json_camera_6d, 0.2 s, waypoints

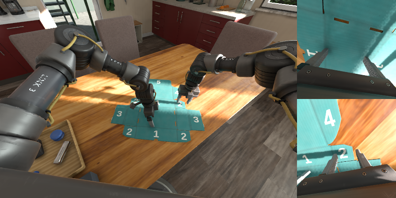R 224 16 724, -9 65 75, 99 12 1, 56. L 26 103 664, 21 66 72, 9 -75 66, 110. Base. Camera 1342, 0 -66 -75
{"right": {"position": [0.224, 0.016, 0.724], "rotation": [0.083, -0.748, 0.658, 0.992, 0.122, 0.014], "gripper": 0.056}, "left": {"position": [0.026, 0.103, 0.664], "rotation": [-0.974, 0.075, 0.213, 0.087, -0.747, 0.659], "gripper": 0.110}, "base": [0.000, 0.000, 0.000]}

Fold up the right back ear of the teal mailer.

{"right": {"position": [0.221, 0.021, 0.734], "rotation": [0.081, -0.747, 0.660, 0.993, 0.121, 0.015], "gripper": 0.056}, "left": {"position": [0.025, 0.110, 0.672], "rotation": [-0.975, 0.072, 0.211, 0.088, -0.746, 0.661], "gripper": 0.110}, "base": [0.000, 0.000, 0.000]}
